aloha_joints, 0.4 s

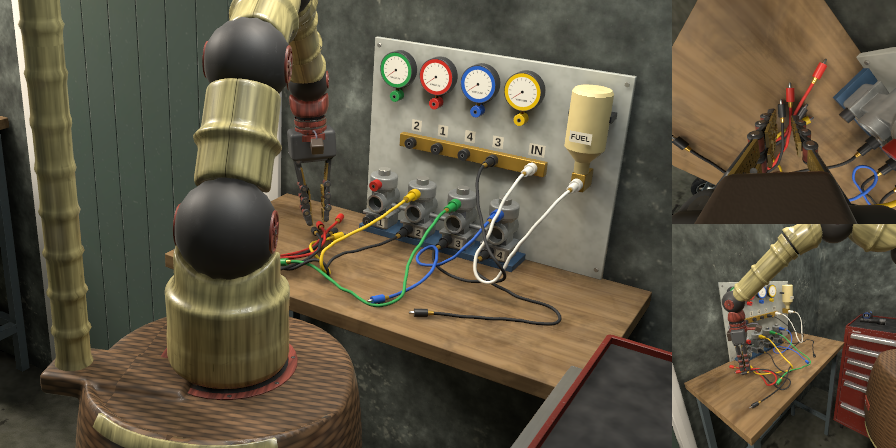R joints -4 36 24 69 -6 52 -15, 723 20 56, -2 -9 -100, 38 -92 8, 23. Torso joints 241. Base. Camera -915 -297 746, 91 15 -39, 18 -98 3
[-0.065, 0.632, 0.424, 1.202, -0.113, 0.905, -0.256, 0.17, 0.241, 0.000, 0.000, 0.000]

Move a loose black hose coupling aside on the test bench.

[-0.098, 0.636, 0.469, 1.220, -0.238, 0.780, -0.121, 0.15, 0.241, 0.000, 0.000, 0.000]
